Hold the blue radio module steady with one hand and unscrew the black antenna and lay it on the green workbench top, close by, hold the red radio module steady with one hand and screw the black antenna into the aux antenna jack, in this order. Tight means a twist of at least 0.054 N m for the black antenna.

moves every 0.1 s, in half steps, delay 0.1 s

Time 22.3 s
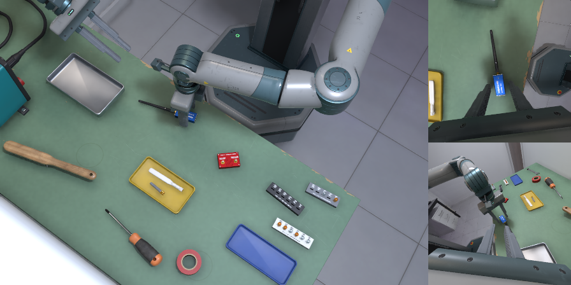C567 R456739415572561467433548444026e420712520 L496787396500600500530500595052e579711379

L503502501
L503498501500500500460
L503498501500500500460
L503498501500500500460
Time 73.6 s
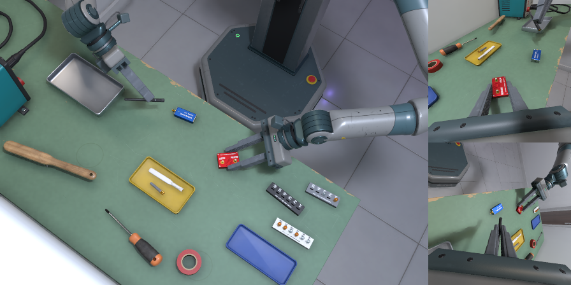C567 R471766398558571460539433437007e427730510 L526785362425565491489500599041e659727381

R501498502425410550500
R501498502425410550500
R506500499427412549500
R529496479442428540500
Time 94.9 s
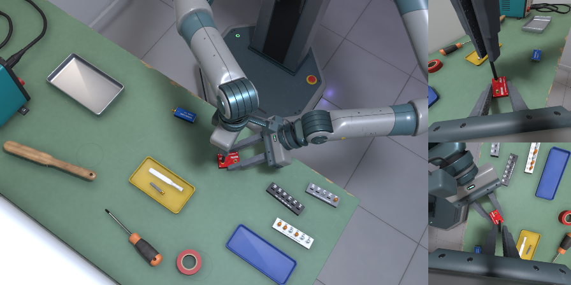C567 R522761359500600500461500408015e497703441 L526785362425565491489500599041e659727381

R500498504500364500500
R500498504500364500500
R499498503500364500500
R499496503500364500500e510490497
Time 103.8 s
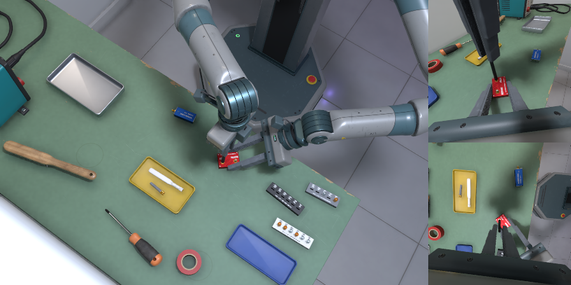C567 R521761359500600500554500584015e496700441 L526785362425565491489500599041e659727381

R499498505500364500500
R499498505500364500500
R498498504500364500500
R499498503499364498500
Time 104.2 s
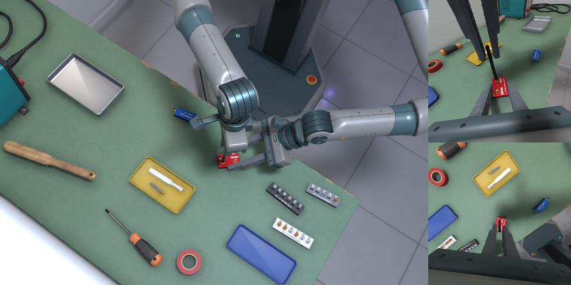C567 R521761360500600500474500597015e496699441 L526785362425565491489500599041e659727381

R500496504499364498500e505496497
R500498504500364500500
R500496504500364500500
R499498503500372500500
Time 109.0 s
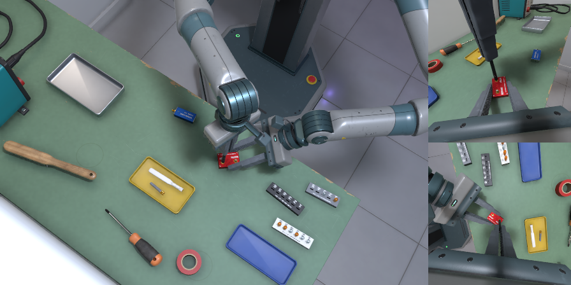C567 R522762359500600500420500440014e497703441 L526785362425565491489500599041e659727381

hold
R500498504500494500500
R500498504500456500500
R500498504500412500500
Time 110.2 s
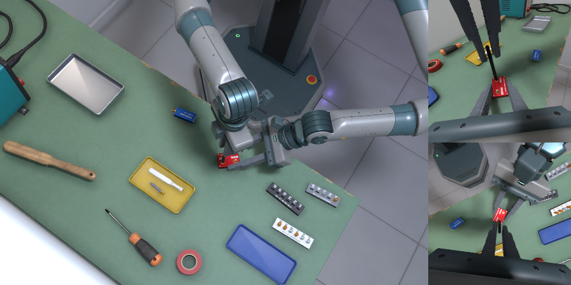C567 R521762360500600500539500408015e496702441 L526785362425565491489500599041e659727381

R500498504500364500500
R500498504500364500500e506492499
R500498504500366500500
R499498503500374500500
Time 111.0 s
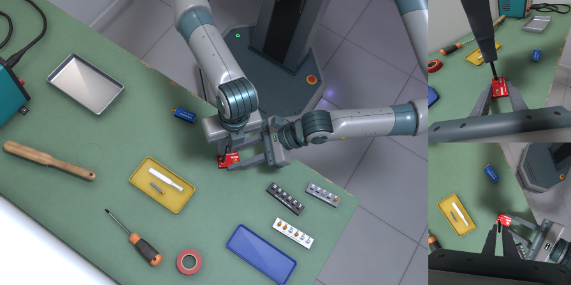C567 R521761359500600500594500533015e496700441 L526785362425565491489500599041e659727381

hold
R500498504500500500497
R500498504500502500497
hold
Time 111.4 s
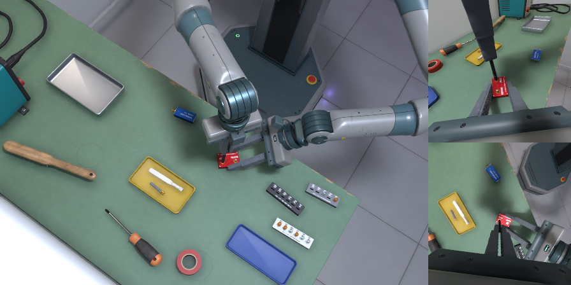C567 R521761359500600500594500535007e496700441 L526785362425565491489500599041e659727381

hold
R500498504500506500500
R500498504500544500500
R500498504500588500500
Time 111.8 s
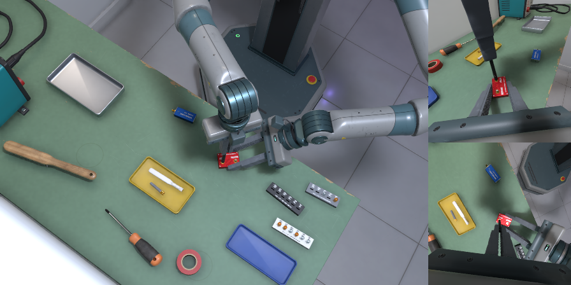C567 R521761359500600500594500533006e496700441 L526785362425565491489500599041e659727381

R500498504499620498500e504504500
R500498504499632498500
R500498504499634498500
R500498504500634500500
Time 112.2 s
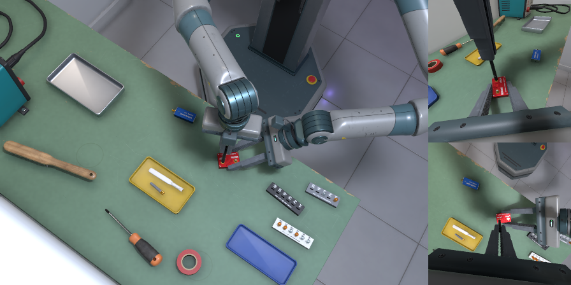C567 R521761359500600500596500473006e496701441 L526785362425565491489500599041e659727381

R500498504500634500500e511504499
R500498504500634500500
R500498504499634498500
R500498504499634498500e506504499
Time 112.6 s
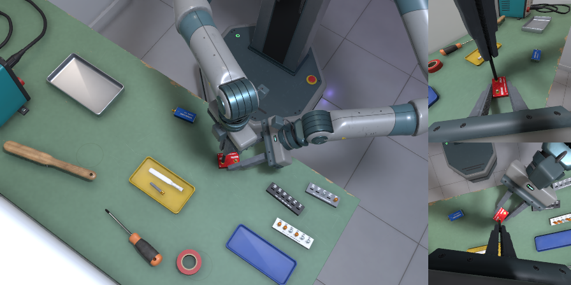C567 R521761359499600500547500412006e496702441 L526785362425565491489500599041e659727381

R500498504500634500500
R500498504500636500500
R500498504500636500500
R500498504500628500500e511504499
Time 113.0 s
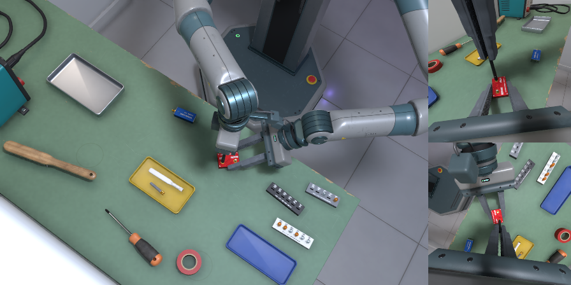C567 R521761359500600500468500405006e497703441 L526785362425565492489500599041e659727381

R499498505500590500500
hold
hold
R500498504500504500500
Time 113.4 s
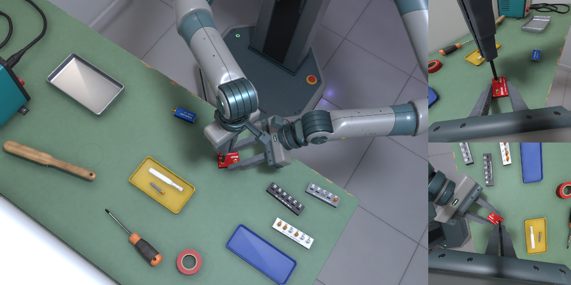C567 R521761359500600500421500439006e497703441 L526785362425565492489500599041e659727381

hold
hold
R500498504500500500534 L499498503500498500530
hold
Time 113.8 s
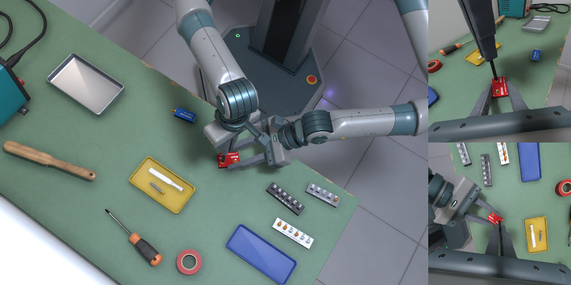C567 R521761359500600500420500440006e497703441 L526785362425565492489500599041e659727381

hold
hold
R499492505 L502494503
R499470505 L515484505
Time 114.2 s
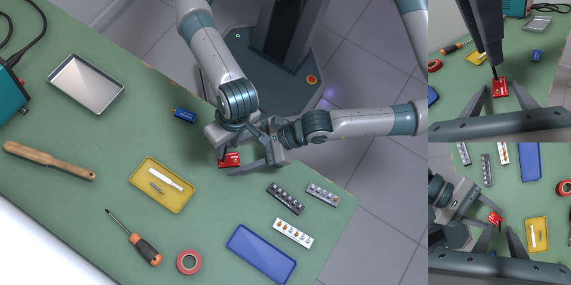C567 R522762359500600500420500440040e497703441 L526785362425565491488500599071e659728381

R499440505 L533468506
R492412514 L553450509
R484396528 L569438512
R468400548 L579428513
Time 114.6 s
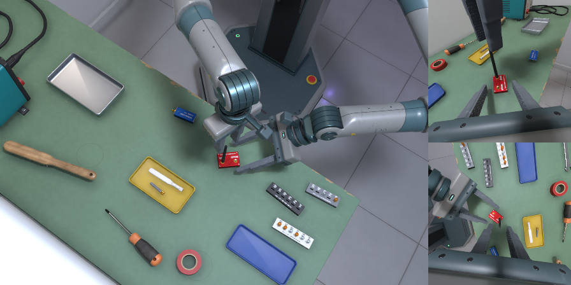C567 R521751360500600500420500440040e496699441 L532780362425565491488500599071e664724382

R457414561e423462526 L577428514
R462446551e438472521 L554448510
hold
hold
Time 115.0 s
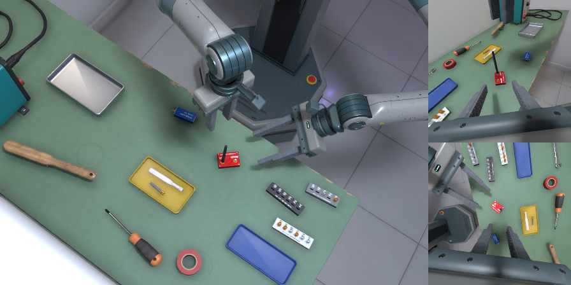C567 R515738369500600499420499440040e484693445 L544769364425565491488500599071e677716387

hold
R500498504
hold
R499496505
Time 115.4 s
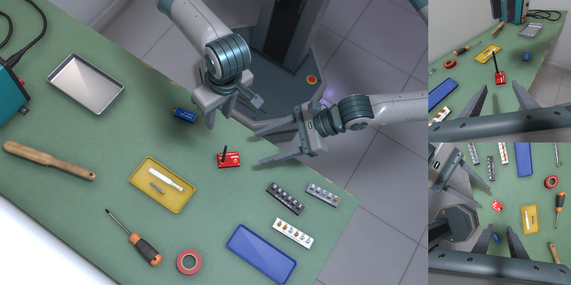C567 R515738369500600500420500440040e483692445 L544769364425565491488500599071e678715387

hold
hold
hold
hold
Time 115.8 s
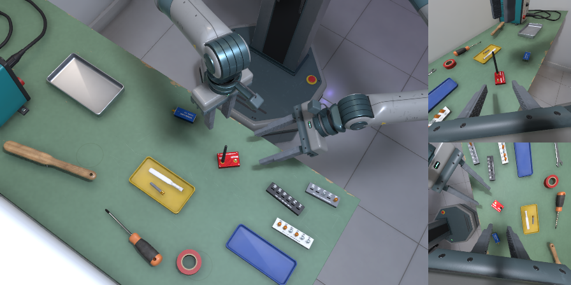C567 R514738369500600500420500440040e483692445 L544769364425565491488500599071e678715387

hold
hold
hold
hold
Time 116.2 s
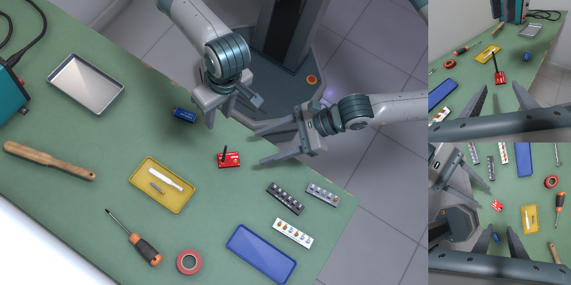C567 R514738369500600500420500440040e483692445 L544769364425565491488500599071e678715387

hold
hold
hold
hold
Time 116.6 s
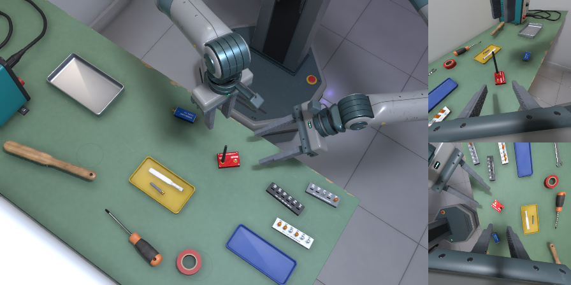C567 R514738369500600500420500440040e483692445 L544769364425565491488500599071e678715387

done
